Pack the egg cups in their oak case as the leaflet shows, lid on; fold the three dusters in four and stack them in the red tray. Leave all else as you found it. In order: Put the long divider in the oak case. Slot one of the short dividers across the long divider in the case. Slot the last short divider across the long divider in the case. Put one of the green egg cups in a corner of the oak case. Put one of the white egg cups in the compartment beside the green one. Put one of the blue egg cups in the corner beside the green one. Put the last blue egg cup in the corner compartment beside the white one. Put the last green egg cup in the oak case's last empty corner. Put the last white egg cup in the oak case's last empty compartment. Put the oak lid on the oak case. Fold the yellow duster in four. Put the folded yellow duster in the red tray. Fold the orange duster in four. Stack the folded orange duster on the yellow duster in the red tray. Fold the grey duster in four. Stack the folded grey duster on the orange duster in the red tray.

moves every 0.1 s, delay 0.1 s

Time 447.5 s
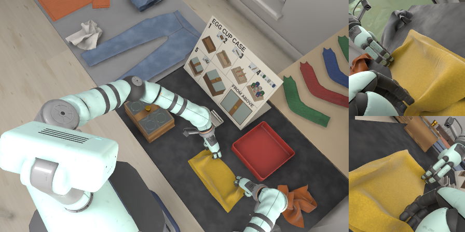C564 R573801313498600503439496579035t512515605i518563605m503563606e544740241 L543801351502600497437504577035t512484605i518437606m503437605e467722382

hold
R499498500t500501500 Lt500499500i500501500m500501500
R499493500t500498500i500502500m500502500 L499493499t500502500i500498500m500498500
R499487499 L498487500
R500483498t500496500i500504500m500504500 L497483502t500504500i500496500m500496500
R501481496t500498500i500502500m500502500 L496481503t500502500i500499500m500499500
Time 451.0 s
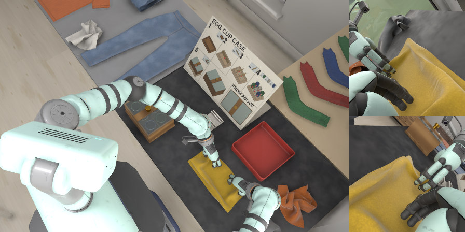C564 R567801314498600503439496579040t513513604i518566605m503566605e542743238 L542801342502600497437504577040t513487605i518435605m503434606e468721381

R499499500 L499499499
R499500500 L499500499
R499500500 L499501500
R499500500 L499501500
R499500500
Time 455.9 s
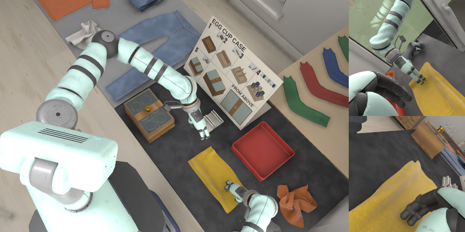C564 R563802308497600503439496579041t513513604i518566605m504567605e540744232 L526757357503600497437504577049t513491605i518430605m503429605e448690404

hold
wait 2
R499499499
R499500499
R499501499
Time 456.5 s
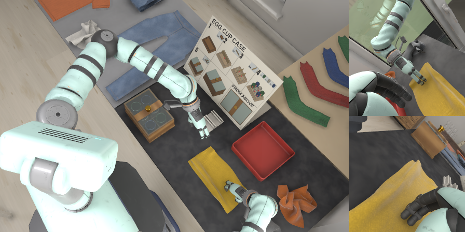C564 R563803308498600503439497579041t513512604i518566605m504567605e540744232 L526756357502600497437504577049t513491605i518429605m503429605e448690404

R499502500
R499502500
R499503499
R500502499t500502500i500499500m500498500
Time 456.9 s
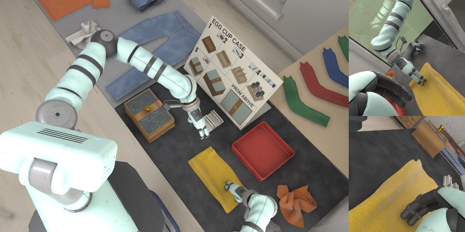C564 R563803308498600502439497580042t513512604i518566605m504567605e540744232 L526756357502600497437504577049t513491605i518429605m503429605e448690404

R499502500t500505500i500497500m500499500
Rt500512498i499493499m500496499
Rt501519497i499488498m500494499
R498501501t501520496i499489498m500494499
Rt501515497i500491498m500494499 L499498500
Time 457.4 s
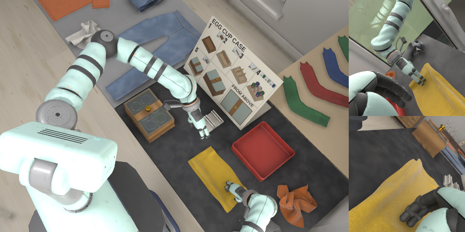C564 R564803308498600502439497580023t513524603i517557604m504562604e540745233 L526757357502600497437504577049t513491605i518429605m503429605e448690404

R498500501t501510498i500493499m500494499
R498501500t500504500m500495500
R498501500m500496500
R498502500t500500501i500498500m500497500
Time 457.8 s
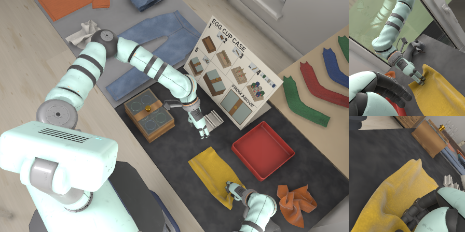C564 R563804309498600503439496579006t514534601i517550603m504556604e540745233 L526756358502600497437504577049t513491605i518429605m503429605e448690404

hold
R498502500i500499501
Rt500502500i500498500m500498500
R498502500t500506498i500495499m500497500
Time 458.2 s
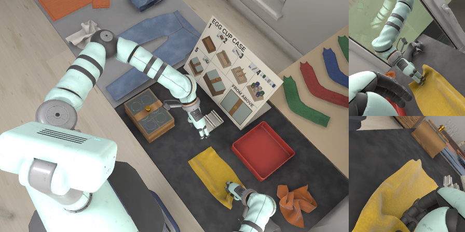C564 R563804309498600503439496580005t514533602i517549603m504553604e540745233 L526756357502600497437504577049t513491605i518429605m503429605e448690404

Rt501508497i500494498m500496499
R498502500t501509497i500493498m500496499
R498502501t501510497
Ri500493498
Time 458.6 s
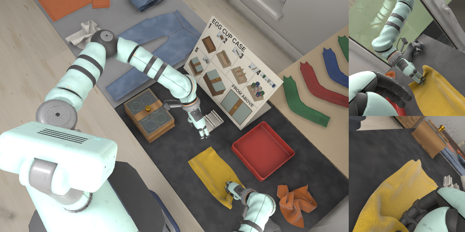C564 R562804310498600503440496580003t513534602i517547603m504550603e540745233 L526756357502600497437504577049t513491605i518429605m503429605e448690404

R498502500t501511496m500497500
R498502500i500492498
R498502501m500496499
Rt501512496i499492497m500496499
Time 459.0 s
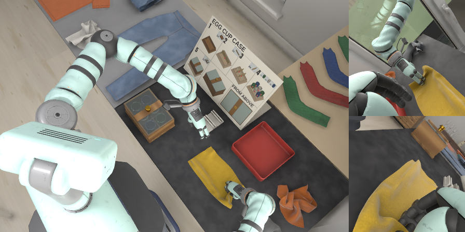C564 R562803310498600503439496580002t513534602i518547604m504550604e540745234 L526756357502600497437504577049t513491605i518429605m503429605e448690404

R498502500i499492497m500495499
Rt501513495
Ri500491497m500495498
Rt501514495
hold
R499501499
Ri499490496m500495498
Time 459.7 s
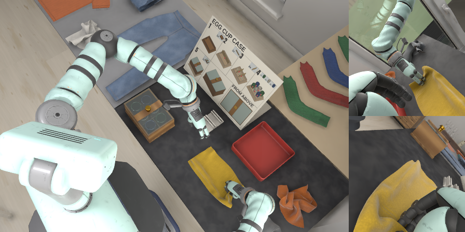C564 R562803310498600503439497580002t513533603i518547605m504549604e540745234 L526756357502600497437504577049t513491605i518429605m503429605e448690404

hold
hold
R498496500t501514494
R498490501
R498484502
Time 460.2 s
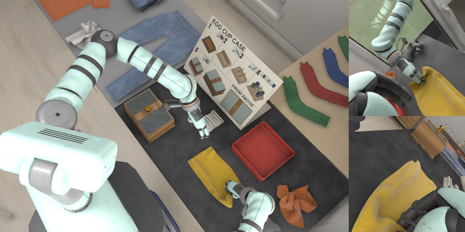C564 R561803310498600503439497579001t513534603i518546604m503548604e540745233 L526756357502600497437504577049t513491605i518429605m503429605e448690404

R498479502
R497474504t502515494
R497471505
R496472506
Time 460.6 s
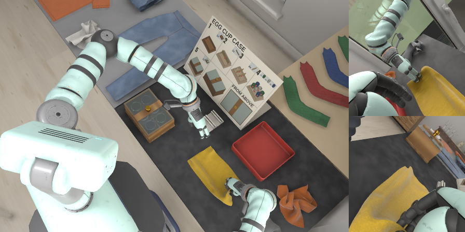C564 R561793312498600502439497580000t513534603i518546604m503548604e543742231 L526756357502600497437504577049t513491605i518429605m503429605e448690404

R497474506i499490496m500495499
R497474506
R497475506
R498481504i499489496m501495498
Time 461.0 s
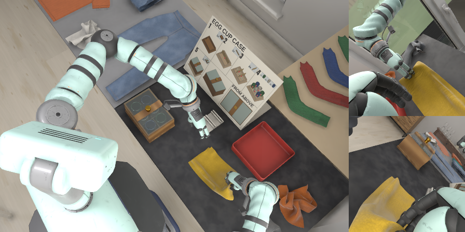C564 R559781315498600503439497580000t513534603i518546605m503547605e547738231 L526756358502600497437504577049t513491605i518429605m503429605e448690404

R498486502t501516494
R498492501
hold
Ri498488495
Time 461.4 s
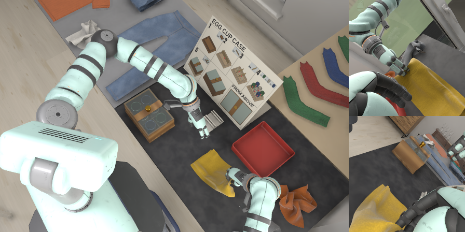C564 R559777316498600502439497580000t514534604i519546605m504547605e548737232 L526756357502600497437504577049t513491605i518429605m503429605e448690404

Rt501517493m500494497
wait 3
R500499499
hold
hold
R499498499
hold
R498496501
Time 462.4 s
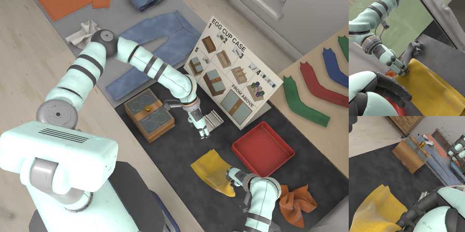C564 R559777316498600503439497579000t513534604i518546605m504547605e548737232 L526756358502600497437504577049t513491605i518429605m503429605e448690404

R497490503
R496483506
R495478508
R494475509
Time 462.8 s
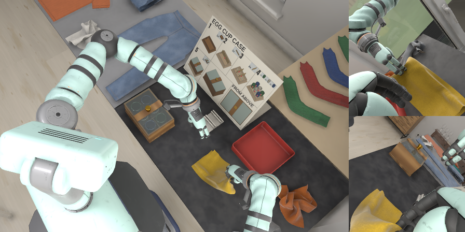C564 R558772318498600503439497580000t513534604i518546605m504547605e549736232 L526756357502600497437504577049t513491605i518429605m503429605e448690404

R493474510
R493474510501500500500
R494475510e505493511
R496476509
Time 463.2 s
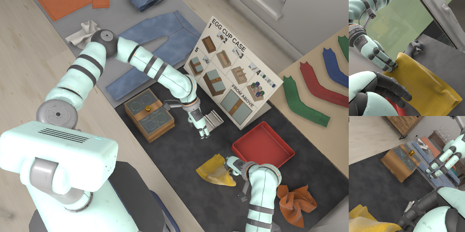C564 R556761323498600503439496580000t513534604i518546605m504547605e553731235 L526756358502600497437504577049t513491605i518429605m503429605e448690404

R498476509500502500500
R499476508500505500500
R500476508501509501500
R502476508501511501500
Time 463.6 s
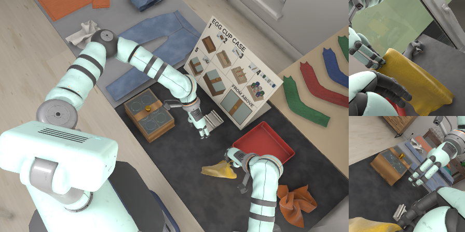C564 R555751327498600503444496583000t513534604i518546605m504547605e556727239 L526756358502600497437504577049t513491605i518429605m503429605e448689404

R504476507501512500500
R505478506501512500500
R505481506501512500500
R504484505500512500500
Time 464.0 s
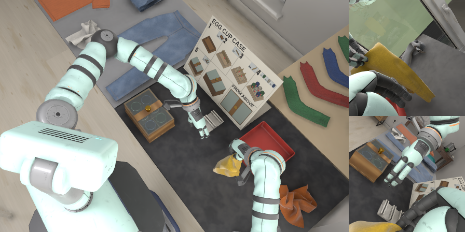C564 R557742330498600505460495591000t513534604i518546605m504547605e558723240 L526756358502600497437504577049t513491605i518429605m503429605e448689404

R504486505500512500500
R505487504501512500500
R506489504501513500500e501499503
R507490504501513500500
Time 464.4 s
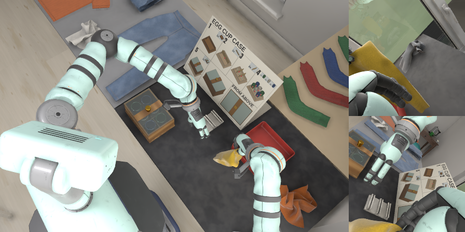C564 R560736333499600505478494597000t513534604i518546605m504547605e560719240 L526756358502600497437504577049t513491605i518429605m503429605e448689404

R508491504501512499500
R508492505501512499500
R509493505501512500500
R510494505501512500500
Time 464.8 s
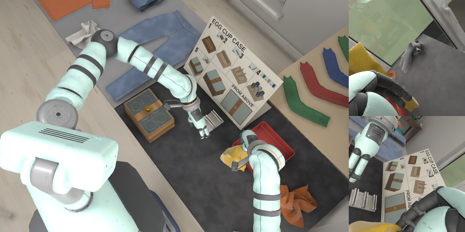C564 R563733335500600507497493600000t512534604i518546605m504547605e561718242 L526756358502600497437504577049t513491605i518429605m503429605e448690404

R511495505501512499500
R511496505500512499500
R510497504500512499500
R510498504501512499500
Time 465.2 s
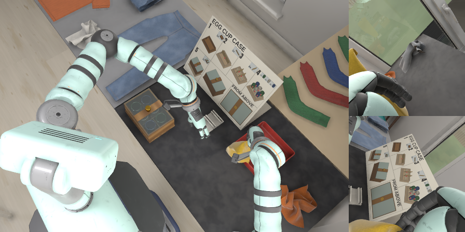C564 R569732338502600507517493598000t512534604i518546605m504547605e561716244 L526756358502600497437504577049t513491605i518429605m503429605e448690404

R510498504501512500500
R509498504501512500500
R509498503501512499500
R509498503501512499500
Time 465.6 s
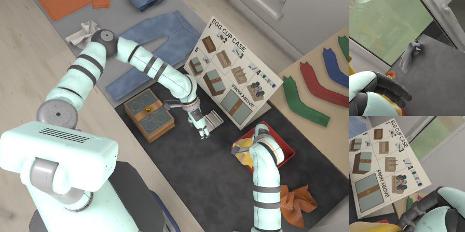C564 R574732340503600508535492593000t512534604i518546605m504547605e561716246 L526756358502600497437504577049t513491605i518429605m503429605e448690404

R509498504501512499500
R509498504500513499500
R509498504500513499500
R509498504501512500500
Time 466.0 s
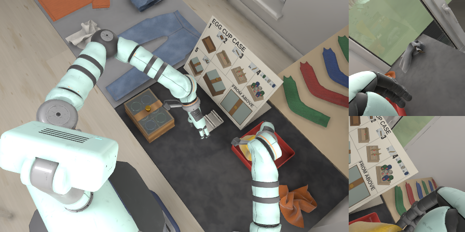C564 R578731343506600507552491585000t512534604i518546605m504547605e561715250 L526756358502600497437504577050t513491605i518429605m503429605e448690404

R509498503501512500500
R509497503501512499500
R509497503501512499500
R509498503500512499500
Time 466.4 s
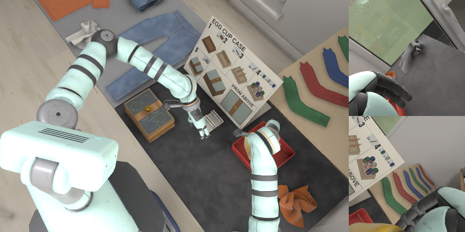C564 R582731344507599507565490575000t512534604i518546605m504547605e561714253 L526756358502600497437504577050t513491605i518429605m503429605e448690404

R509498504500512499500
R507498504501511499500
R506498502501508500500
R503498500500504500500
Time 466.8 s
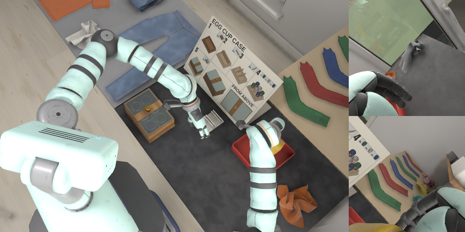C564 R586731346508599507577489563000t512534604i518546605m504547605e560714257 L526756358502600497437504577050t513491605i518429605m503429605e448690404

R501498499500502499500
hold
hold
hold
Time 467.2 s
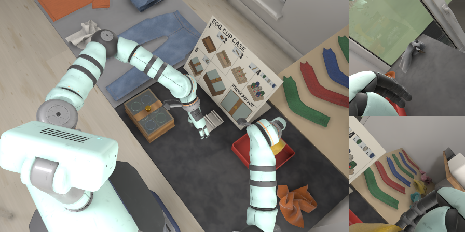C564 R587731346509599506579489560000t511534604i518546605m504547605e559713258 L526756358502600497437504577050t513491605i518429605m503429605e448690404

hold
hold
hold
hold
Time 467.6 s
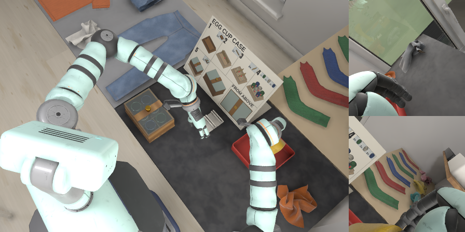C564 R587731347509599506579489560000t511534604i518546605m504547605e559713258 L526756358502600497437504577050t513491605i518429605m503429605e448690404

hold
hold
hold
hold
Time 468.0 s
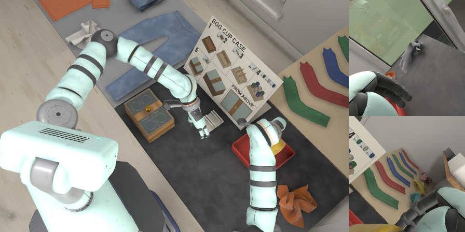C564 R587731346509599506579489560000t511534604i518546605m504547605e559713258 L526756358502600497437504577050t513491605i518429605m503429605e448690404

hold
hold
R499500499e497505503 L499500499
R499507499e495517506 L499507499e498522500
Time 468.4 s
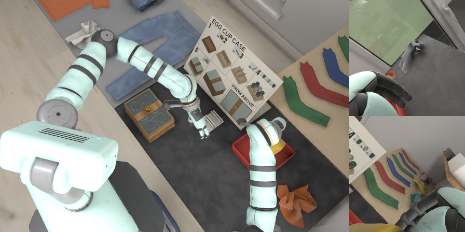C564 R587731346509599506579489561000t511534604i518546605m504547605e559714259 L526757358502600497437504577050t513491605i518429605m503429605e448690404

R499517499500500501500e495529507 L500516499e496541501
R500523500e496536508 L500522499e496546502
R500523500e495537509 L500523500e497543502
R499520499e495536509 L499520500500500500500e498538502
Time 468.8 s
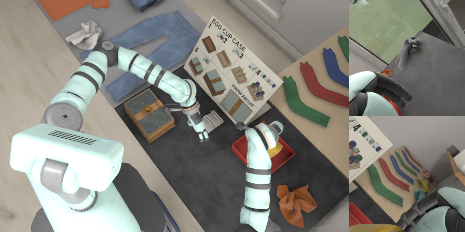C564 R587741347508599506579490561000t511534604i518546605m504547605e557729261 L526766358502600497437504577050t513492605i518429605m503429605e446708404

R498513499500500499500e495533511 L499514499e499532503
Re493525512 Le499523502
hold
R498496498
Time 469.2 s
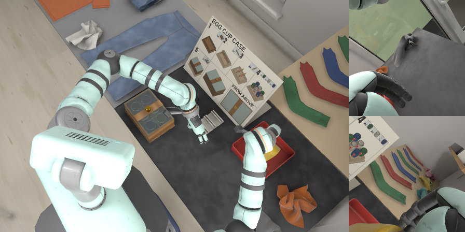C564 R587745347508599506579490561000t511534604i518546605m504547605e555739265 L526770358502600497437504577050t513492605i518429605m503429605e445717405

hold
hold
hold
hold
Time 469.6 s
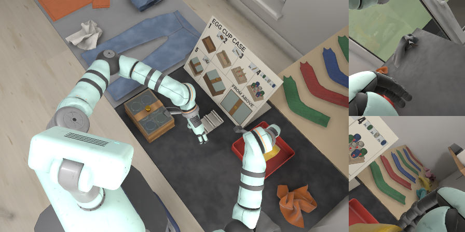C564 R587744346509599506579489561000t511534604i518546605m504547605e554739265 L526770357502600497437504577050t513492605i518429605m503429605e445717405

hold
hold
hold
hold
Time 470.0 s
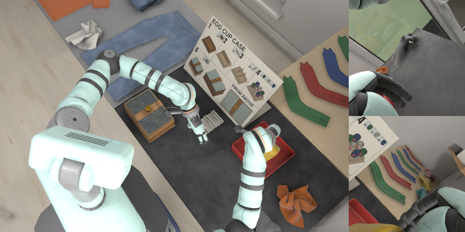C564 R587745346509599506579489561000t511534604i518546605m504547605e554739265 L526770358502600497437504577050t513492605i518429605m503429605e445717405

hold
hold
hold
hold
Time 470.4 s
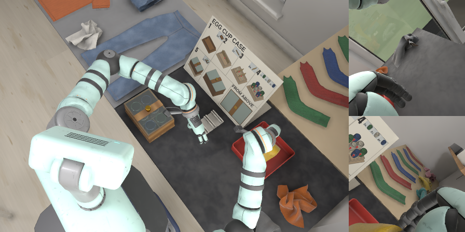C564 R587745346509599506579489561000t511534604i518546605m504547605e554739265 L526770358502600497437504577050t513492605i518429605m503429605e445717405

hold
hold
R498500498500498500500
R497500497500496500500
R497500497500493500500
